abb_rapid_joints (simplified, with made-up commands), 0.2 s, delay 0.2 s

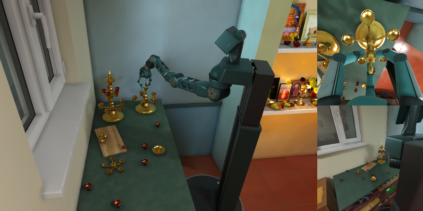R joints 39 74 39 25 -82 144, 605 -371 212, -1 2 -100, -100 0 1, 34, tips 0 -25 152, 23 13 152, -22 12 152. Torso joints 561. Base. Camera 183 1200 1019, 17 -84 -51, -98 -21 3
MoveAbsJ [39.5,73.7,39.5,25.0,-82.2,144.4], v10, fine, tool0;
g_MoveTo 34.1;
Set_thumb [0.0,-25.0,152.3];
Set_index [22.5,13.0,152.4];
Set_middle [-21.6,12.5,152.3];
Set_torso [560.8];
Set_base [0.0,0.0,0.0];

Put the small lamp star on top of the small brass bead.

MoveAbsJ [39.5,75.3,39.2,24.9,-83.4,145.0], v40, fine, tool0;
g_MoveTo 44.0;
Set_thumb [0.0,-30.8,152.3];
Set_index [27.1,15.3,152.4];
Set_middle [-26.4,14.9,152.4];
